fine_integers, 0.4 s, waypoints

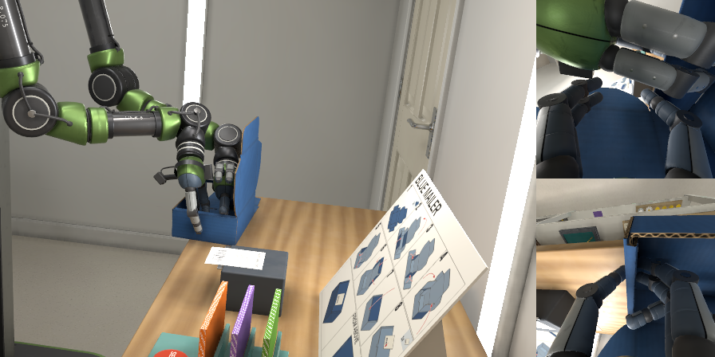R 489 -104 37, 22 -14 -97, 2 99 -14, 7, tips 0 -2 146, 12 23 146, -12 21 147. L 537 -88 107, 13 -99 1, 5 0 -100, 53, tips 0 30 145, 12 -40 146, -12 -40 147. Base. Camera 722 -1307 503, -7 96 -27, 99 10 9
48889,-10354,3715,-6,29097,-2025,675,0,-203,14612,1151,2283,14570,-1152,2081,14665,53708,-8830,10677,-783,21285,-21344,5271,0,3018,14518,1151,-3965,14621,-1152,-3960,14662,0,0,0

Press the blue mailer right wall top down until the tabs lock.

48925,-10362,3626,-48,29143,-1790,0,0,157,14405,1152,2291,14671,-1151,1927,14629,53372,-8768,9850,-877,21539,-21279,9639,0,7367,14098,1151,-3996,14624,-1152,-3992,14665,-29,0,0
